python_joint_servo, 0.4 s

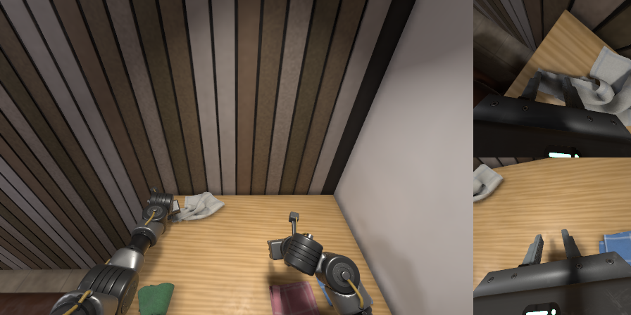R joints 9 10 -21 116 -39 -86 56, 501 -143 960, 57 6 -82, 13 -99 1, 37. L joints 35 4 -12 49 8 -61 26, 700 303 843, 40 18 -90, 41 -91 0, 43. Torso joints 901. Base. Head 0 38. Camera 136 0 1609, 79 0 -62, 0 -100 0
right.servo_j([0.149, 0.174, -0.358, 2.031, -0.688, -1.497, 0.970])
right.gripper.move(0.037)
left.servo_j([0.615, 0.074, -0.207, 0.853, 0.140, -1.059, 0.447])
left.gripper.move(0.043)
torso.move(0.901)
base.move(0.000, 0.000, 0.000)
head.move(0.000, 0.664)

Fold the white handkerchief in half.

left.servo_j([0.608, 0.074, -0.191, 0.855, 0.124, -1.043, 0.444])
left.gripper.move(0.044)
